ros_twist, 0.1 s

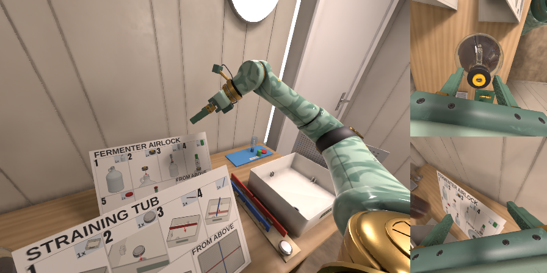R 572 -334 365, 64 44 -63, 57 -82 0, 110. L 510 243 296, 1 0 -100, -94 33 -1, 60. Base. Head -38 28. Camera 189 -56 525, 70 -54 -47, -62 -79 0

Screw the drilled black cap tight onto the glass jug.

right_twist: {linear: {x: 0.002, y: -0.010, z: -0.004}, angular: {x: 0.00, y: 0.01, z: -0.04}}
right_gripper: {position: 0.110}
left_twist: {linear: {x: 0.000, y: 0.001, z: 0.014}, angular: {x: 0.00, y: 0.00, z: 0.00}}
left_gripper: {position: 0.064}
cmd_vel: {linear: {x: 0.000, y: 0.000}, angular: {z: 0.00}}
head: {pan: 0.00, tilt: 0.00}
